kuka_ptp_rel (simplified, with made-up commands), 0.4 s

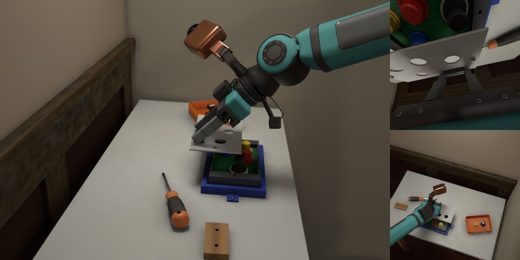R joints 4 2 113 33 26 -46, 788 0 100, 67 19 -72, -28 96 0, 46. Camera 497 747 470, 34 -84 -42, -92 -39 3

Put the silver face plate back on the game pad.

PTP_REL {A1 -0.17, A2 -2.10, A3 4.29, A4 2.20, A5 -1.86, A6 -2.37}
GRIP(36.3)
